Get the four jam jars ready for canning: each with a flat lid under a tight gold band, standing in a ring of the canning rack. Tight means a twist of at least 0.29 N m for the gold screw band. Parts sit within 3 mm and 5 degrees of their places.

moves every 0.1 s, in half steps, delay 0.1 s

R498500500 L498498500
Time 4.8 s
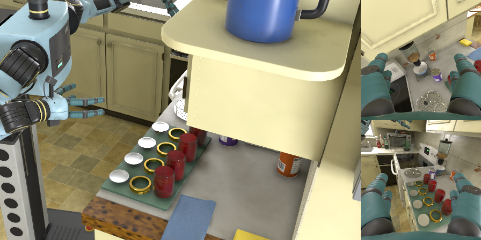C534 R442673534568514572573491432112t519434631i519566631m481566631r481434631e352712524 L516639645578528445438536431112t519566631i519434631m481434631r481566631e443668729

R498498500502500500500
R500494504506500501500
R503486508516500504500
R509476511531500507500
R513464515547498512500
R518452518564496516500
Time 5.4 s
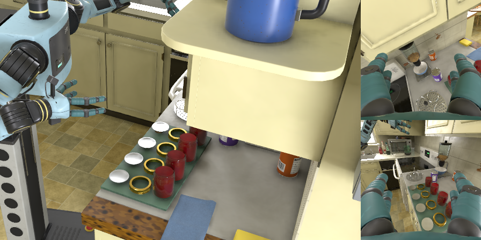C534 R444671535568509573573500432112t519434631i519566631m481566631r481434631e352712524 L516639645578528445438536431112t519566631i519434631m481434631r481566631e443668729

R520440520578492523500e518512498 L496500500
R524430518595486529500e522516498
R525422514610480536500e526518500
R529418505623470545500e528518497
R532416497636460554500e530518497
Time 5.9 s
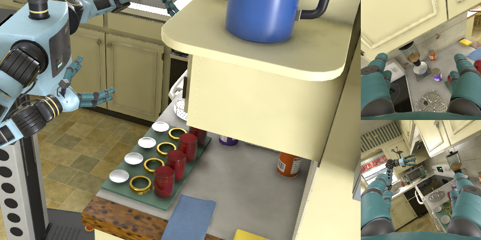C534 R449658538563477574573550453112t519434631i519566631m481566631r481434631e355713523 L516639645578528445438536431112t519566631i519434631m481434631r481566631e443668729

R537418485646446561500e530518497
R544426474657434570500e532518499
R553440465666420577500e534518501
R565460460672406582500e534518501
R581484460679394586500e536518499
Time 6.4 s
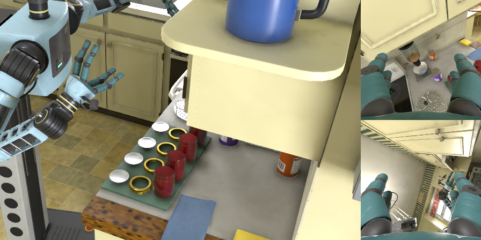C534 R457642534558437552537576553112t519434631i519566631m481566631r481434631e362717522 L516639645578528445438536431112t519566631i519434631m481434631r481566631e443668729

R595514467685384589500e538516498
R609544482689378591500e538514498
R617574505694374594500e538512498
R620602535696374596500
R617624571696378602500
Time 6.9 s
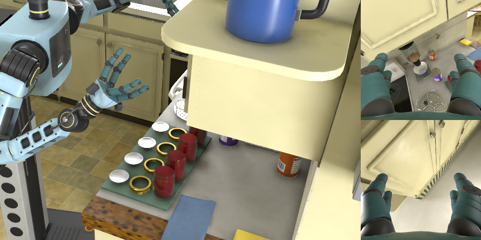C534 R478647529574435516451463578112t519434631i519566631m481566631r481434631e370720521 L516639645578528445438536431112t519566631i519434631m481434631r481566631e443668729

R609638612693384607500e556512495
R597636660685392613500e580514495
R579618706668400619500e612514498
R553596742644410623500e641508501
R516580762616422626500e657496503
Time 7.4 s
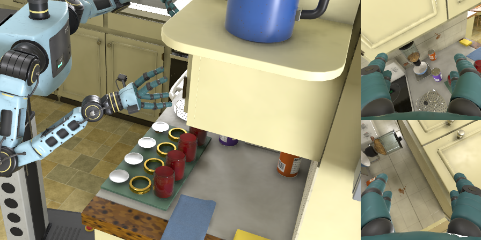C534 R500673556595479525495415448112t519434631i519566631m481566631r481434631e383724523 L516639645578528445438536431112t519566631i519434631m481434631r481566631e443668729

R476574757584434629500e661480501
R439576735556446627500e657464501
R414582697529462622500e649452502
R400590654507476614500e637442503
R396592608488492604500e623436507
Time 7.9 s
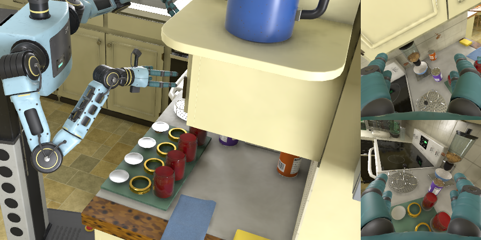C534 R493690604573532561568481429112t519434631i519566631m481566631r481434631e412722525 L516639645578528445438536431112t519566631i519434631m481434631r481566631e443668729

R400590568474504589500e609432508
R412582530465514574500e593434509
R426572503461522558500e579436509
R440560485460524544500e567442510
R453548474463524534500e553450509
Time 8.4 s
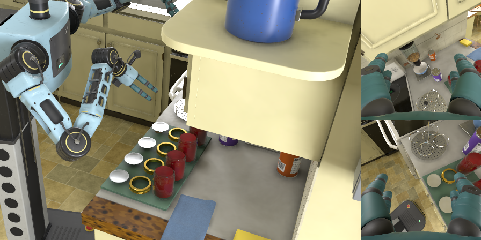C534 R475707615547574548566507425112t519434631i519566631m481566631r481434631e432710527 L516639645578528445438536431112t519566631i519434631m481434631r481566631e442668729

R465536471468522523500e541458506
R475524474475518516500e531468505
R486514481485512509500
hold
hold
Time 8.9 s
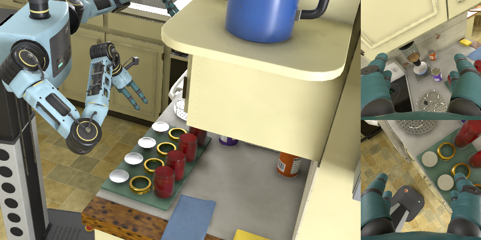C534 R469714610541587528555501417112t519434631i519566631m481566631r481434631e440702528 L516639645578528445438536431112t519566631i519434631m481434631r481566631e442668729

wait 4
R496498498
hold
R494498499
hold
hold
hold
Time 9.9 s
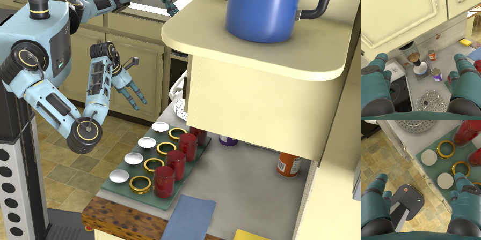C534 R469714610540588527555500416112t519434631i519566631m481566631r481434631e440702528 L516639645578528445438536431112t519566631i519434631m481434631r481566631e442668729

R498502498t500501500i500499500m500499500r500501500 L496502498t500499500i500501500m500501500r500499500
R498522498t500512500i500488500m500488500r500512500 L486522503503500506500t500488500i500512500m500512500r500488500
R498546496 L474548506505500514500t500488500i500512500m500512500r500488500
R498570496t500511500i500489500m500489500r500511500 L459584514510500525500t500489500i500511500m500511500r500489500
R496584498t500502500i500499500m500499500r500501500 L445616517515498535500t500498500i500501500m500501500r500499500
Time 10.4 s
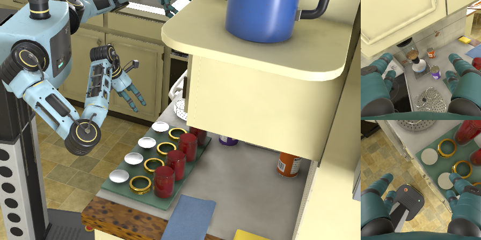C534 R469718610540588527555500416095t519445631i519556632m481556631r481444632e439703527 L514643646577532445436535431095t519555631i519444631m481444631r481556631e441668730

R496578498t500501500i500499500m500499500r500501500e470520481 L438636522518498541500t500499500i500501500m500501500r500499500
R496562498t500504500i500496500m500496500r500504500e478512484 L432646522520498544500t500496500i500504500m500504500r500496500
R498536498t500504500i500496500m500496500r500504500e487506489 L432648522520498546500t500496500i500504500m500504500r500496500
R498518498i500496500m500496500r500504500 L432650522520496546500t500497500i500504500m500504500r500496500
Ri500499500m500499500r500501500 L432650522520496546500i500501500m500501500r500499500
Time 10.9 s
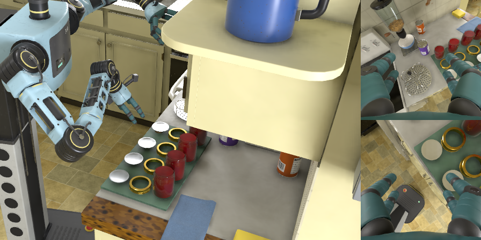C534 R469731610540588527555500416086t519450631i519552631m481552631r481448631e434707524 L502671650566558451429524433086t519550631i519448631m481448631r481552631e428666737

Ri500499500m500499500 L432650524522496546500i500501500m500501500r500499500
Ri500499500m500499500r500501500 L430650525522496546500i500501500m500501500r500499500
L430650525525496548500
L432650522525494548500
L434648522524494544500i500499500m500499500r500501500
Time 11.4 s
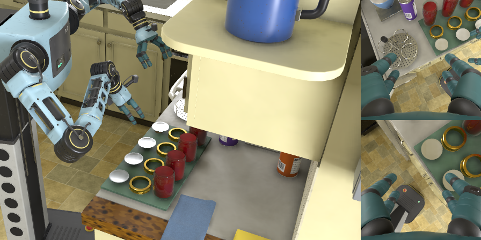C534 R469732610540588527555500416084t519450631i519550631m481550631r481450631e433707523 L489702655545581463426511434084t519550631i519450631m481450631r481550631e421665739

Ri500499500m500499500r500501500 L438638520522494538500i500501500m500501500r500499500
L444624519517496533500
L453596514512496525500
Ri500499500m500499500 L465570509510496519500i500501500m500501500r500499500
L478540506t500499500
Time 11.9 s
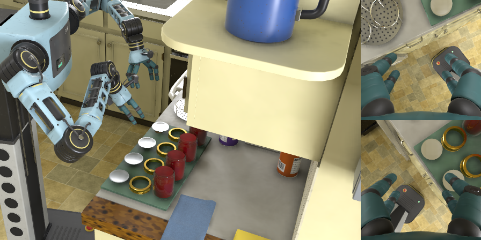C534 R469732610540588527555500416084t519450631i519550631m481550631r481450631e433707523 L477728660525594475427501432083t519550631i519450631m481450631r481550631e423670738

Li500501500m500501500
Rt500499500i500501500 Lt500500499
Rt500501500i500499500m500499500r500501500
hold
Rt500501500 Lt500500501
Ri500499500m500499500r500501500 Lt500500501
Ri500501500m500501500r500500499
Ri500501500r500500499 L496498496
Rr500499500
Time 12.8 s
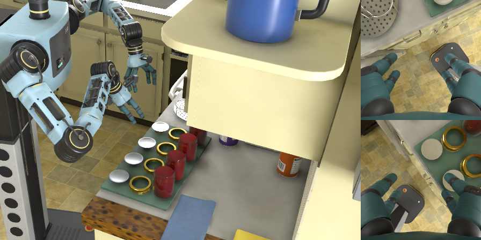C534 R469732610540588527555500416082t519451631i519549631m481549631r481451631e433707523 L476732660522595477427500431082t519549631i519451631m481451631r481549631e424672738

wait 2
L498498498
Rr500501500
hold
B502498495
B509494482
B517487464
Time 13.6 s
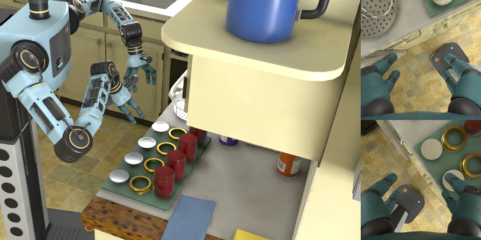C534 R469732609540588526554500416083t519451631i519549631m481549631r481451631e433707523 L476731660522595477427500432082t519549631i519451631m481451631r481549631e425672737

R503502492500500500500 B524481448
B528477439
B529476438
B526478444
R492496505 B520484457
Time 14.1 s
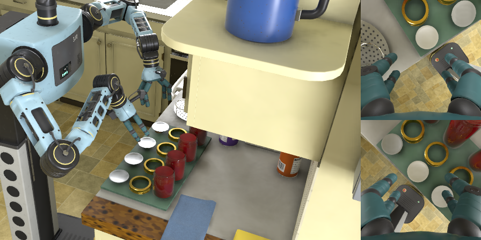C534 R477732581544588519538500408083t519451631i519549631m481549631r481451631e426707503 L493732629517595474416500446082t519549631i519451631m481451631r481549631e456672715

B512491475
hold
hold
hold
hold
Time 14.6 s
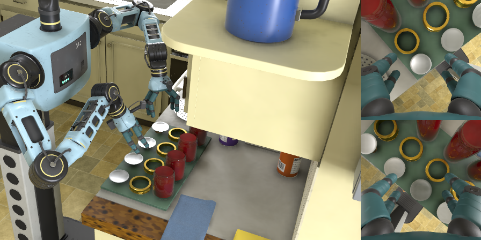C534 R478731568546587515531500405083t519451631i519549631m481549631r481451631e421707495 L498731615515595473412500453082t519549631i519451631m481451631r481549631e469671704

hold
hold
hold
hold
hold
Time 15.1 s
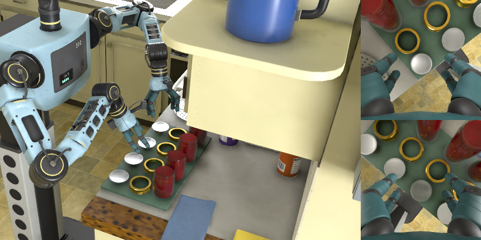C534 R479732568546588515531500405083t519451631i519549631m481549631r481451631e422707495 L498732615515595473412500453082t519549631i519451631m481451631r481549631e469672704

hold
hold
R498500498 L498500498
R498508498e500510500 L498508498e500510500
R496522500e500524500 L496522500e500524500
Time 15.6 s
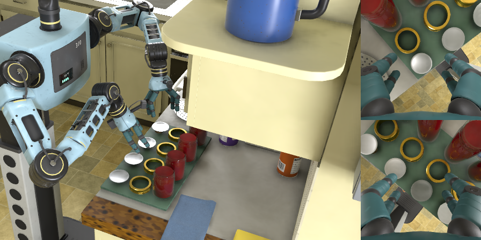C534 R479732569546588515531500405083t519451631i519549631m481549631r481451631e422707495 L498732615515595472412500453082t519549631i519451631m481451631r481549631e469672704

R496534500e500534500 L498532500e500536500
R498532500e500534500 L498532500e500536500
R498520498e502522500
hold
hold
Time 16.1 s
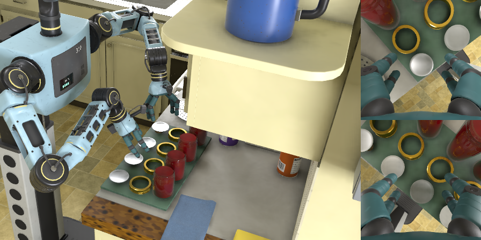C534 R479737569546588515531500405083t519451631i519549631m481549631r481451631e422712495 L498737616515595472412500453082t519549631i519451631m481451631r481549631e469677704

hold
hold
R498518498500500498500 L498516496494500497500
R498536498502500496500 L497534494487502493500
R496552498 L495552494481502490500
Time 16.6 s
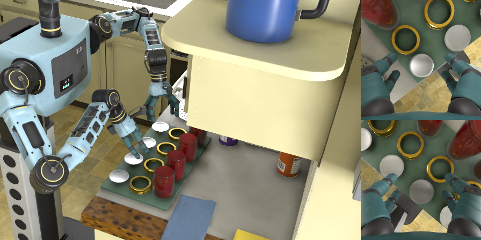C534 R479738568546587515531500405083t519451631i519549631m481549631r481451631e421713495 L498738615516594471412500453082t519549631i519451631m481451631r481549631e469678704

R496556496502502496500 L495558494481502490500
R496552496 L496554496485502491500
R496542496 L496544496
R498526498 L496528498
L496514498498500500500
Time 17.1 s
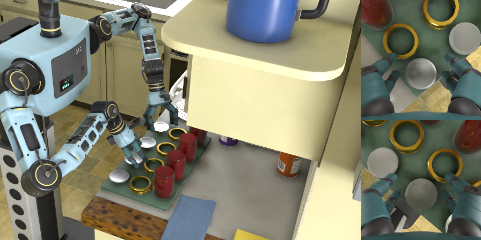C534 R478748568548586515530500405083t519451631i519549631m481549631r481451631e416716494 L498748614520590462411500454082t519549631i519451631m481451631r481549631e466677706

hold
R496500500
hold
hold
Rt500510500i500490500m500490500r500505500 Lt500490500i500510500m500510500r500490500
Lt500499500i500502500m500502500r500499500
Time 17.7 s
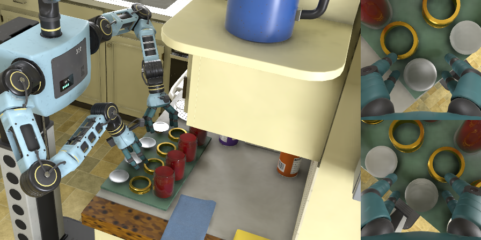C534 R478749568548586515530500405082t519451631i519549631m481549631r481451631e415716494 L498750614520590461411500454082t519549631i519451631m481451631r481549631e466678706

Rt500504500i500496500m500496500r500505500 Lt500498500i500503500m500503500r500497500
Rt500503500i500496500m500496500r500505500 Lt500496500i500504500m500504500r500496500
Rr500505500 Lt500496500r500496500
Rt500501500i500499500m500498500r500502500 Lt500496500i500504500m500504500r500496500
R498500498t500501500i500498500m500498500r500502500 Lt500500499i500501500m500501500r500499500
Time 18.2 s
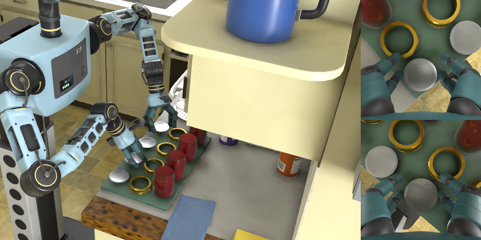C534 R478749568548586515530500405064t519460632i519540631m481540631r481458631e415716494 L498750614520590461411500454067t519542632i519458631m481458631r481542631e466678706

Rr500502500 Lt500499500i500501500m500501500r500499500
Lt500498500i500502500m500502500r500497500
Ri500500499m500500499r500501500 Lt500499500r500499500
Rm500499500r500501500 Lt500499500r500499500
Rr500502500 Lr500499500
hold
Lt500499500i500501500m500502500r500498500
Ri500500501
hold
Lm500501500
Rr500502500
R498494500 L498494500
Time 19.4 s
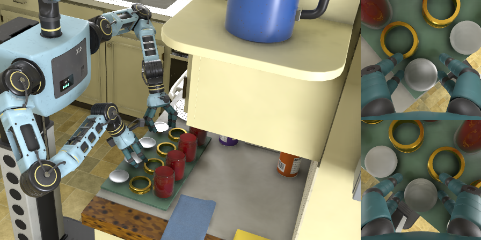C534 R478749568548586515530500405063t519461632i519540631m481540631r481460631e415716494 L498750614520590461411500454062t519539631i519461631m481461631r481540631e466678706

R502476498 L502476498
R506450495m500498499r500502500e520482496 L506452495
R511420493e534472495 L511422493502500500500m500501499r500498499
R517398488 L515402493
R528390477m500498500 L531392491r500498499
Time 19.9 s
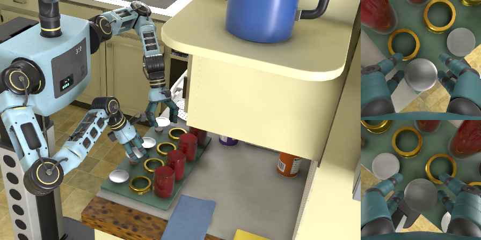C534 R480741567548586515530500404063t519461632i519540631m481539631r481460631e418714494 L500742614520590461411500454062t519539631i519461631m481460631r481540631e466675706

R539394462 L547394490498500498500r500498500
R553412445r500503500 L567410488
R564430430 L585426488m500502500r500498500
R569452421e501462470 L597448487
R567468419 L597466489
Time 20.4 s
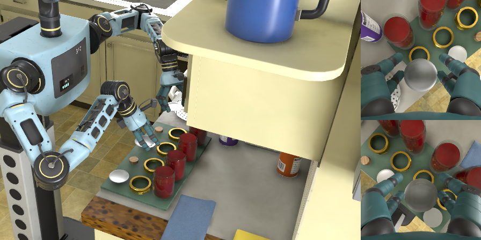C534 R490723559548586515530500405063t519461632i519540631m481539631r481461631e425707492 L512723612520590461411500454062t519539631i519461631m481460631r481539631e469675704

R556482431 L581482490498500498500m500502501
R539490446 L560490494
R523494468500500498500 L536494497m500503501
Lr500498501
Rm500497501 Lm500503500
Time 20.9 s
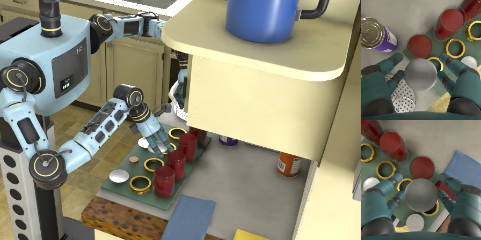C534 R499720547548586515530500405063t519461632i519540631m481540631r481461631e424702488 L526720611520589460411500454062t519539631i519461631m481460631r481539631e476681698

R498498498
Lr500497500
hold
R506502501 L501502490
R525508508 L510506475
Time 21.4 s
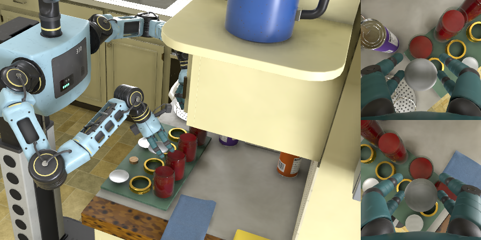C534 R500720547548586515530500405063t519461632i519540631m481539632r481461631e424702488 L527720610521589460411500454062t519539631i519461631m481461631r481539631e476682698

R547514514 L522514454e536526458
R566520520m500497499 L530518437e547536439
R568524520 L532524435m500503499
R558530519r500503500 L527528443
R539530512 L516530458
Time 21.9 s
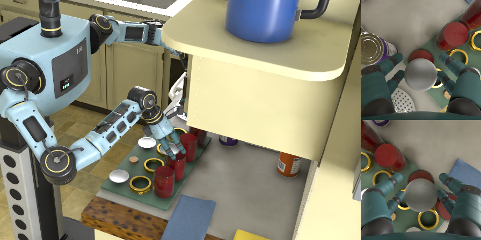C534 R510723550548587515530500405063t519461632i519540631m481539631r481461631e430702493 L532724601520589460411500454062t519539631i519461631m481461631r481539631e483687690

R521528508 L508528477
R506520503 L501520490r500497499
R500512500 L498512496
L498504498
hold
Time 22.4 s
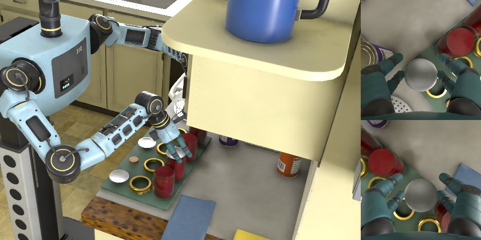C534 R514728551548586515530500405063t519461632i519540631m481539631r481461631e432703496 L534728597521589460411500454062t519539631i519461631m481461631r481539631e485690685

hold
R498500500
Rt500494499i500506499m500504500r500496500 Lt500506500i500494500m500496501r500503501
R498498500t500490500i500510500m500510501r500491501 Lt500510500i500490500m500490501r500509501
Rt500491500i500509500m500511500r500489500 L498496500m500489501r500510501
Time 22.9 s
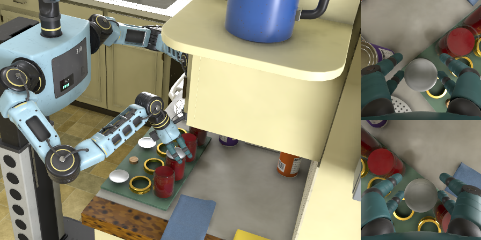C534 R515728551548586515530500405068t519458631i519542631m481541631r481459631e432703496 L534728597521589460411500454067t519542631i519459631m481459631r481541631e485690685

Rm500507500r500493500 Lm500493500r500507500
hold
hold
hold
R487474495 L492478497
R471456491 L481460492
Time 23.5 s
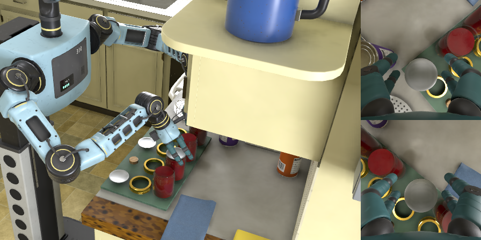C534 R515728551548586515530500405082t519451631i519549631m481549631r481451631e432703496 L534728597521589460411500454081t519549631i519452631m481451632r481549631e485690685

R433456476500500502500 L450458481
R398474463498500504500e443494445 L417472468502500500500
R369494454499500506500 L390488458
R359506451499500506500 L377498453502500502500
R358524459499500508500 L375506455
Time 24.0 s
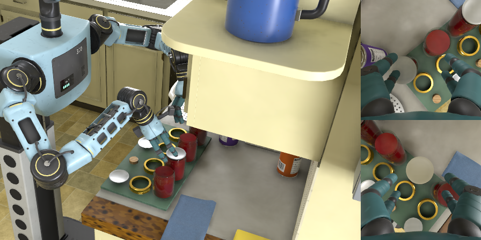C534 R499722546548587515530500405082t519451631i519549631m481549631r481451631e424702488 L521722592521589461411501454081t519549631i519452631m481451632r481549631e486690685

R363540471497500510500 L376516459
R378562489497500512500 L381532469502502502500
R396576504497500512500 L388548482
R421574513497500510500 L403562497502502502500
R445562515 L421568509502500504500
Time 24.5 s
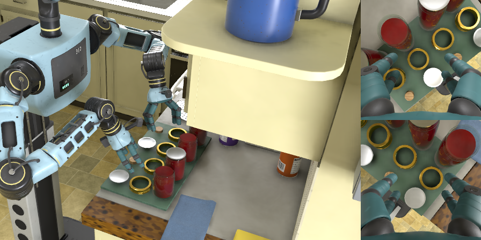C534 R475732541543589513529500404082t519451631i519549631m481549631r481451631e404703479 L498728585521590462411501454081t519549631i519452631m481451632r481549631e486694681

R467538511 L441562516
R483520508 L459548514
R492506503500498502500 L475530510
hold
R498500500
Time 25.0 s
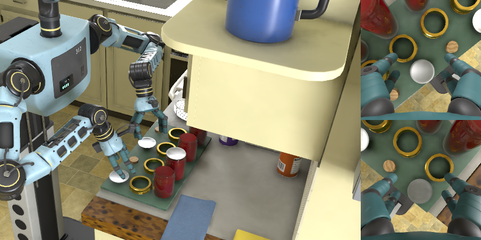C534 R469739543541590513530500405082t519451631i519549631m481549631r481451631e399705479 L488738587520591463411500454081t519549631i519452631m481451632r481549631e483698683

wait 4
L498500502
R500500502
hold
hold
hold
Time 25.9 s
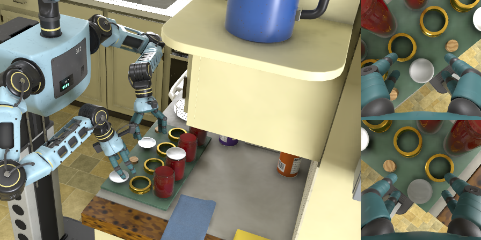C534 R470739543540591513530500405082t519451631i519549631m481549631r481451631e399705479 L488739588519591463411500454081t519549631i519452631m481451632r481549631e482698684

R494514503502500496500 L496514502498500498500
R492528503503500492500 L496530502493500495500
R490544505503500488500e463500495 L494544503491500495500
R490548505503500488500 L492548503489500495500
R492544503 L494544503
R494536501501500494500 L496536502
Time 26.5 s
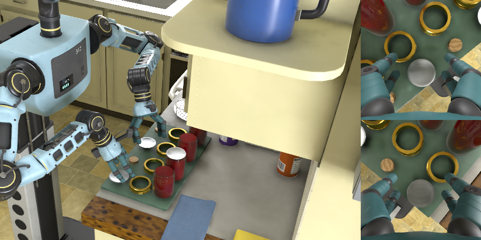C534 R469744544545588514530500405082t519451631i519549631m481549631r481451631e394705479 L487744588521589459411500454081t519549631i519452631m481451632r481549631e479699686

R496524500 L498522502498500498500
hold
hold
hold
L498500500
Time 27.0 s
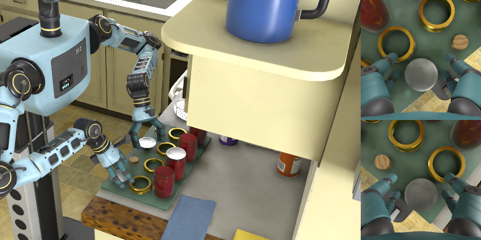C534 R468749544547587515530500405082t519451631i519549631m481549631r481451631e391706479 L487749588522588457411500454081t519549631i519452631m481451632r481549631e477700688

hold
Rt500510500i500490500m500490500r500510500 Lt500490500i500509500m500510500r500490500
Rt500501500i500499500m500498500r500501500 Lt500499500i500501500m500501500r500499500
Rt500502500i500497500m500497500r500503500 Lt500497500i500503500m500502500r500497500
Rt500504500i500496500m500496500r500504500 Lt500496500i500504500m500503500r500496500
Rt500504500i500496500r500504500 Lt500496500i500504500r500496500
Rt500504500i500496500m500495500r500504500 Lt500496500i500504500r500496500
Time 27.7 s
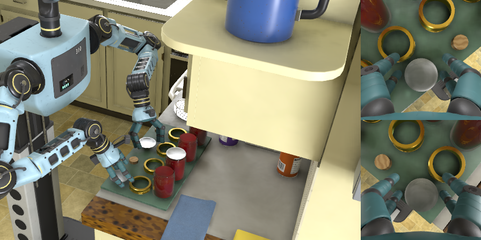C534 R468749544547587515530500405073t519456631i519544631m481544631r481456632e391706479 L487749588522588457411500454072t519544631i519456631m481455632r481544631e477700688

Rt500500499i500500499m500499500r500500499 Lt500498500i500503500m500504500r500496500
Rt500501500i500499500m500499500r500501500 Lt500499500i500501500m500501500r500499500
Rt500502500i500498500m500499500r500502500 Lt500499500i500501500m500501500r500499500
Rt500501500m500498500r500502500 Li500501500m500502500r500499500
Ri500499500m500499500r500501500 Lm500501500
Rt500501500i500499500m500498500r500502500 Li500501500r500498500
Ri500499500 Lt500499500i500501500
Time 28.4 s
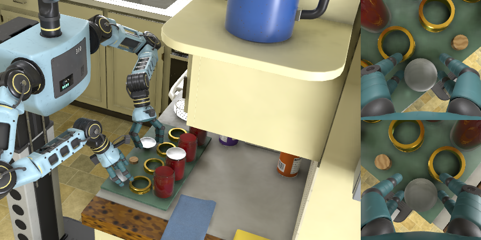C534 R468749544547587515530500405064t519460631i519540631m481540631r481460631e391706479 L487749588522588457411500454063t519539631i519460631m481460632r481540631e477700688

Lm500501500
Rm500499500r500501500
Lr500499500
Lm500502499r500499499
Rr500502500
R498494500 L498496500m500502499
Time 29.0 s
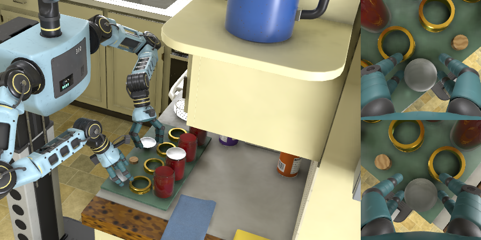C534 R468749544547587515530500405063t519461631i519539631m481540631r481460631e391706479 L487749588522588457411500454062t519539631i519461631m481460631r481540631e477700688

R502476500 L500476500
R506450497 L506452497m500502500
R514420495498500504500 L512422495502500502500
R519400490499500508500m500498499r500502499 L520400494504500502500
R530392479498500504500 L533390493m500502500
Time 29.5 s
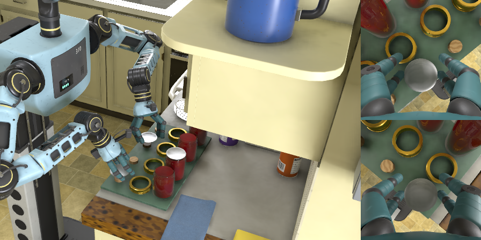C534 R470741543546587515530500405063t519461631i519539631m481540631r481460631e394705478 L488741587522588458411500454062t519539631i519461631m481461631r481540631e479699687

R541394466500500498500 L552394493498500498500r500498501
R553410449501500494500e527460483 L572410495
R564428436r500502500 L590430498
R572450427m500498500 L600450501r500497500
R573468425 L602468500
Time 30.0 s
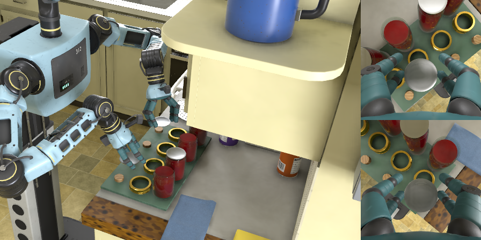C534 R480723535547587515530500405062t519461631i519539631m481539630r481461631e401699476 L501723586522588458411500454062t519539631i519461631m481461631r481540631e485693684

R560482436m500498501 L587482502m500502501
R544490452 L564488502
R523494472r500502501 L536494503
L516496502m500503500
hold
